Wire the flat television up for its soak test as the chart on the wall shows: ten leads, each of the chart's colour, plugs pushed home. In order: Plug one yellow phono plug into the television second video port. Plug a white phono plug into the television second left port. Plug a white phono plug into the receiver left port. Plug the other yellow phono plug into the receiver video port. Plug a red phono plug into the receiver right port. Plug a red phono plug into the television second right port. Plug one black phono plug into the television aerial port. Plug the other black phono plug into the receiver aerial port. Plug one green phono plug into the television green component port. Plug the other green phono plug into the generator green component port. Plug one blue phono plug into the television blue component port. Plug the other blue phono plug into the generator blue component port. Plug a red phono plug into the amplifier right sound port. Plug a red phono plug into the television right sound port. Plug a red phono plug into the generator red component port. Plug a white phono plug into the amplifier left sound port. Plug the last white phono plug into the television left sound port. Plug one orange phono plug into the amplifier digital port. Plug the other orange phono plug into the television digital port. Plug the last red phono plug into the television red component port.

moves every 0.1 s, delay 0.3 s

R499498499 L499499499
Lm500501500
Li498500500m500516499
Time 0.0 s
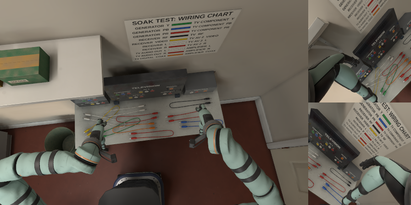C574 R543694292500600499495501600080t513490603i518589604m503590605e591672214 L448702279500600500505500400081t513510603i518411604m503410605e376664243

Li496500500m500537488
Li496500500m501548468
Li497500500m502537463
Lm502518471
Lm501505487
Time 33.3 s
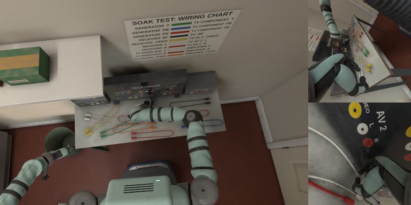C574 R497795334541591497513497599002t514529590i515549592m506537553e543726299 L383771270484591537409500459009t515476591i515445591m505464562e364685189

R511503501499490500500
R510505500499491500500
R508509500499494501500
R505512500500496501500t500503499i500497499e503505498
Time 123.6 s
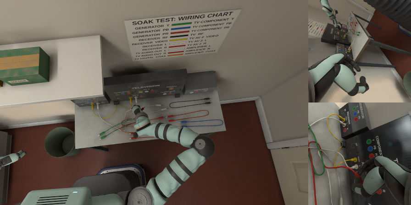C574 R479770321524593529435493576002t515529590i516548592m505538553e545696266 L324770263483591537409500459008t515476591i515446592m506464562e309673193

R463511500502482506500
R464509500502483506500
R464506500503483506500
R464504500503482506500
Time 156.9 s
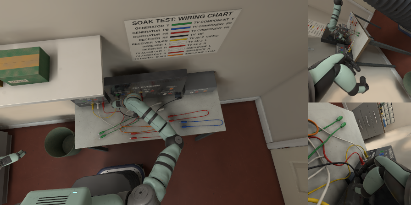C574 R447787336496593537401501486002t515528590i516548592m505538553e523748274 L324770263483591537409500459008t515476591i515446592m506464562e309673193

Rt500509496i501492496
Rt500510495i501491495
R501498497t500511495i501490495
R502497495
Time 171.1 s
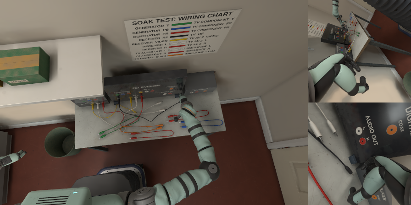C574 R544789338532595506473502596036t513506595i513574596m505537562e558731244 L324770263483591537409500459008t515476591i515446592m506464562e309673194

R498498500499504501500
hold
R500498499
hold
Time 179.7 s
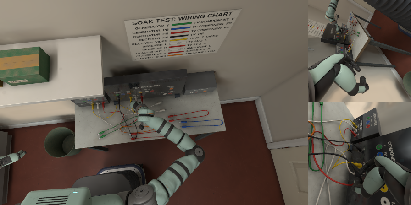C574 R474777330521592533415501552002t515528590i515548592m505537554e546738261 L324771263483591537409500459008t515476591i515446592m506464562e309673194

R451498492500491501500t501504498i500496498
R451499492500491501500
R450498493500491501500t501505498m500500499
R451498493500491500500i501495497
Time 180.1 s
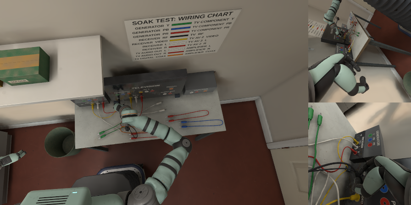C574 R451777327517592535409501541002t514528590i516548591m505537554e533744270 L324771263483591537409500459008t515476591i515446592m506464562e309673193

R451499492500491500500t501507497i501494497
R451499492500492501500i501493497
R452499493500491501500t501508496i501493496
R453505493500489501500
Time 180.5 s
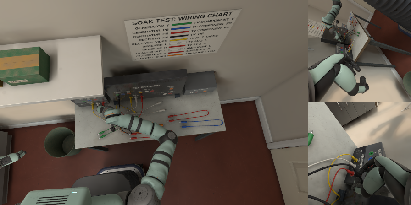C574 R429777325512592537404502528002t515528590i515548591m505537553e516747278 L324771263483591537409500459008t515476591i515446592m506464562e309673193

R455512493500487501500t501509496i502492496
R463521494500485501500
R473529496500483501500
R482529501499485502500
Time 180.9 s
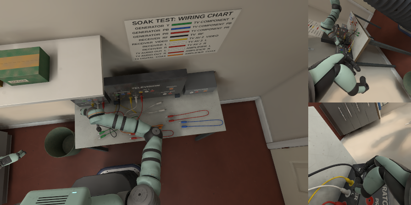C574 R404780322505592538400501510001t515528590i515548591m505537553e494747283 L324771263483591537409500459008t515476591i515446592m506464562e309673193

R488526507500489501500
R493517512500494501500
R498508515
R501502510
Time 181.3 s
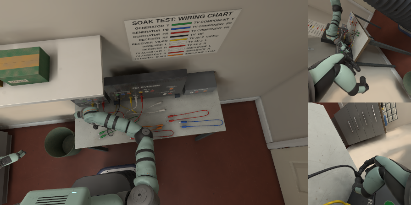C574 R394792322497593537401501490001t514529590i517548592m505537553e487750282 L324771263483591537409500459008t515476591i515446592m506464562e309673193

hold
Rt502507497
Rt502504498i499495497
Rt502503499i499496498
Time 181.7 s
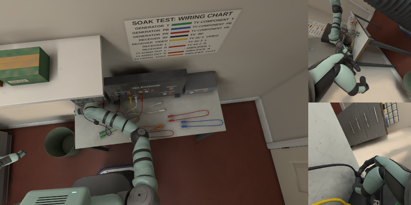C574 R392796327495593537401500486001t514529590i517548592m505537553e482749282 L324771263484591537409500459008t515476591i515446592m506464562e309673193

hold
Rm500500501
R502499499
hold
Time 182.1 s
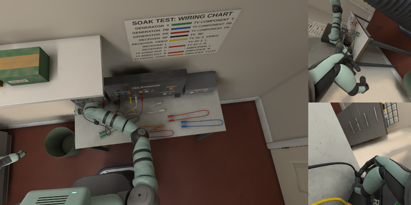C574 R393796327495593537401500486002t515528590i515548592m505537553e482750281 L324771263484591537409500459008t515476591i515446592m506464562e309673193

R501498499
hold
hold
R500496499
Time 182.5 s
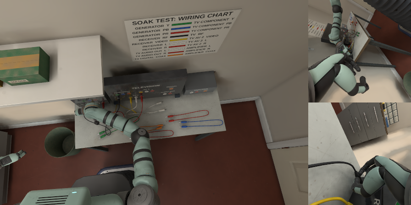C574 R393796327495593537401500486002t516528591i515548592m505537554e482750281 L324771263484591537409500459008t515476591i515446592m506464562e309673193

R499494499
R500496501500499500500
R500498503
R500498504
R501498504
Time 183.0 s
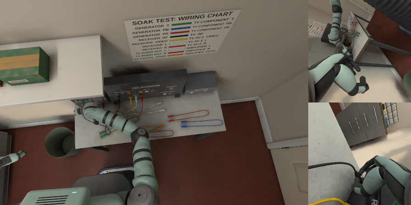C574 R392795327495593537401500486002t516528591i515548592m505537554e482749282 L324771263484591537409500459008t515476591i515446592m506464562e309673193

R501498502
R501498501
hold
Rt500505498i501495497
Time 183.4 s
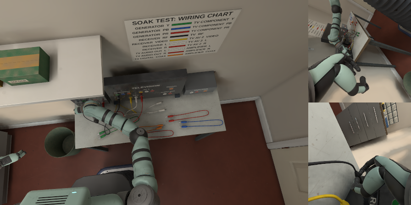C574 R392795329495593537401500485002t516528591i515548592m505537554e480748282 L324771263484591537409500459008t515476591i515446592m506464562e309673193

Rt499508497i501493496
R501499501t500513494i502488493
R502499502501499500500t501519489i504483488
R502499503t502522486i505481485
R502499504501499501500m500500499
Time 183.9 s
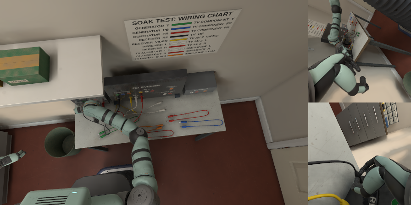C574 R392795329495593537401500485002t516528591i515548591m505537554e480748282 L324771263484591537409500459008t515476591i515446592m506464562e309673193

R502498504t502522486i504480485
R502498504501499500500
R503499505
R502499506501499500500
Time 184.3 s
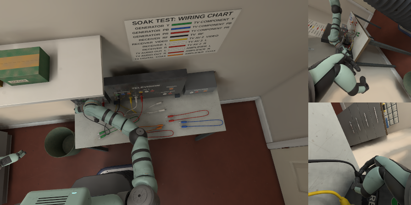C574 R392795330494592538401500484001t516528591i515548591m505537554e480748282 L324771263484591537409500459008t515476591i515446592m506464562e309673193

R502498507
R502498508501500500500
R502499509501499500500
R502499508501499501500
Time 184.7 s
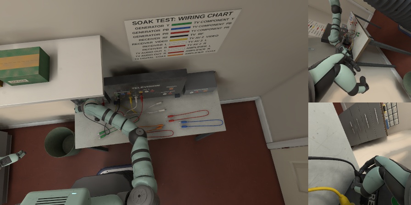C574 R392795331493592539402500482001t517529591i516548592m505537553e479748282 L324770263484591537409500459008t515476591i515446592m506464562e309673193

hold
hold
hold
R503499503t499516490i503483489
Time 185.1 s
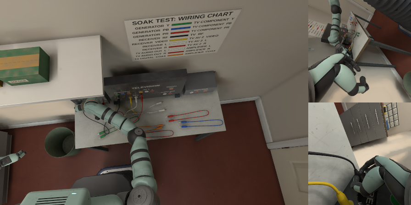C574 R392795333492591540402500480000t519530590i516548592m505537553e478748282 L324771263484591537409500459008t515476591i515446592m506464562e309673194

R503499500t499506497i501494497
Rt500499500i500501500
R503497500t500498500 L502498500500499500500
R503490497t500497500i500502500 L503500501500496500500
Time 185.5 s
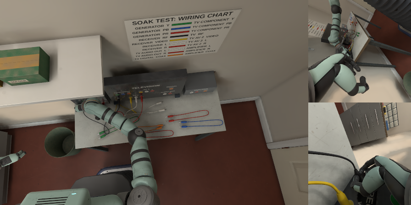C574 R392795333492591540402500480000t519530590i516548592m505537553e478748282 L324771263484591537409500459008t515476591i515446592m506464562e309673194

R503481492t500499500i500499499 L504502504500492500500
R508475483500502500500t500497500i500503499 L506504507500488501500
R517473477500503500500t498497500i499504499m500499504 L508505510499485501500
R530475479500505500500t497497500i499504500m500499506 L509505512499483500500
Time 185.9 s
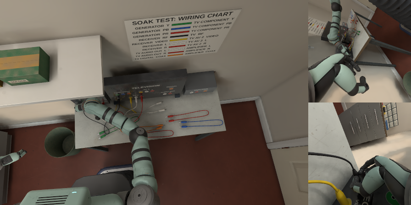C574 R393792332492591540402500481003t519528590i516550592m505537553e480747282 L324771264482591536411500455008t515476591i515446592m506464562e309673194

R541478483499506500500t496498500m500499507 L508505514500482500500
R548486484499505500500m500500505 L507505516500482501500
R551493484499504500500m500500504 L506505517499482501500
R552497484499503500500 L505504519499482501500
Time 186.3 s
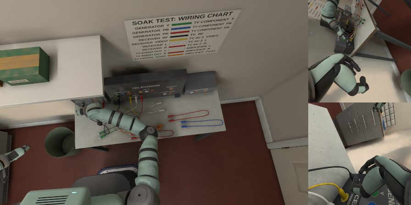C574 R402782324495591541401500487007t517525590i515554591m505536557e492746284 L327774269474592530424499435008t515476591i515446592m506464562e305679194

R553499484500503499500e548500481 L504503521500482501500
R553499484500503499500e547498478 L504502519500482501500
R552499484499503500500e546494476 L504502516500482501500
R552499484499503500500e545489473 L505502512500482501500
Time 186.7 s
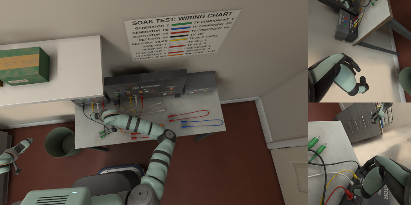C574 R424779317497591541400499493008t515524590i515554592m505536562e515746279 L329777277466592520444497417008t515476591i515446592m506464562e300689199

R553499484499502499500e544485470 L505502508500482501500
R553498484499502499500 L505502504500482501500
R552497484500503500500 L505503500500482501500
R551495484500503500500 L506503496499482501500
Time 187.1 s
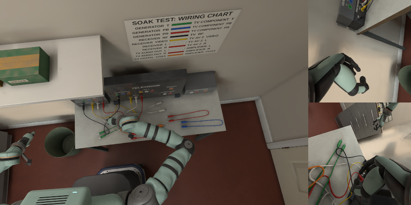C574 R447779310499591541400500498008t515524590i515554592m505536562e536743268 L330779283462592508469496405008t515476591i515446592m506464562e298701206

R552494484499503499500 L507503494499482500500
R552494484499503499500 L507504495499482500500
R552494483499502500500 L507505497499482501500
R552493483500502500500 L507506500499482501500
